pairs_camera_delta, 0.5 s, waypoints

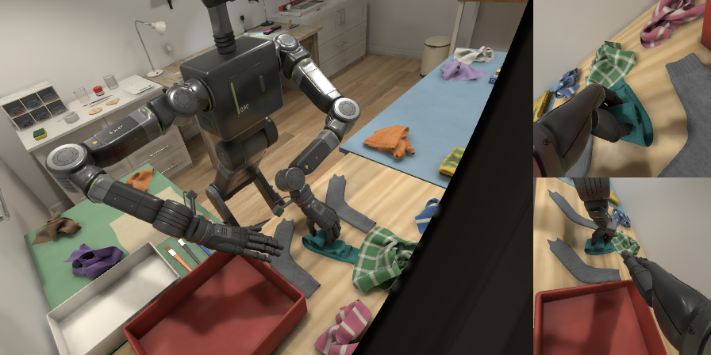R -63 206 808, 22 74 63, 97 -21 -10, 28, tips 56 104 74, 26 141 100, 4 153 102, -17 145 97, -40 123 85. L 172 190 965, 14 74 66, -82 -28 49, 25, tips 15 -27 125, 21 -67 126, 4 -67 126, -13 -68 122, -27 -70 109. Base. Camera 1619, -17 -75 -64

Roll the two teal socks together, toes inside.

R: position x=+0 y=+0 z=+0 grip=+1 thumb thumb_x=+1 thumb_y=+0 thumb_z=+0 index index_x=+0 index_y=+3 index_z=-4 middle middle_x=+0 middle_y=+0 middle_z=+0 | L: position x=+5 y=+3 z=-1 rotation rx=-3.5 ry=+4.2 rz=-4.0 grip=+9 thumb thumb_x=+0 thumb_y=+6 thumb_z=+0 index index_x=+0 index_y=-6 index_z=+0 middle middle_x=+0 middle_y=-6 middle_z=+0 ring ring_x=+0 ring_y=-6 ring_z=+0 little little_x=+0 little_y=-6 little_z=+0 | base forward=+0 left=+0 turn_left=+0.0
